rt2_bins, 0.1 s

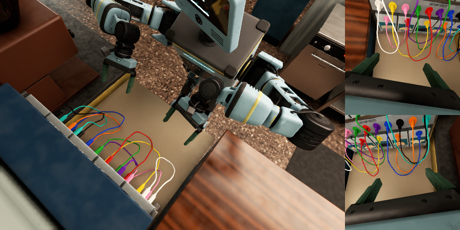R 486 -199 242, 62 14 -77, 18 -98 -3, 110. L 488 118 240, 62 -13 -77, -21 -98 -1, 110. Base. Camera 734 234 899, -39 -23 -89, -61 79 7

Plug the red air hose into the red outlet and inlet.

0 128 128 128 128 128 128 0 128 129 128 129 128 127 0 128 128 128
